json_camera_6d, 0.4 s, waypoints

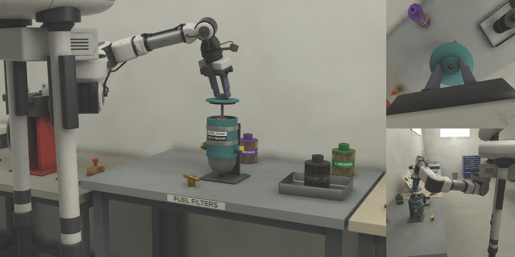R 97 -118 1816, 25 90 36, 65 13 -75, 41. Base. Camera 466, 0 -99 -16
{"arm": {"position": [0.097, -0.118, 1.816], "rotation": [0.722, -0.420, 0.550, 0.647, 0.127, -0.752], "gripper": 0.041}, "base": [0.000, 0.000, 0.000]}

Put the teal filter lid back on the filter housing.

{"arm": {"position": [0.097, -0.084, 1.821], "rotation": [0.722, -0.421, 0.550, 0.647, 0.126, -0.752], "gripper": 0.031}, "base": [0.000, 0.000, 0.000]}
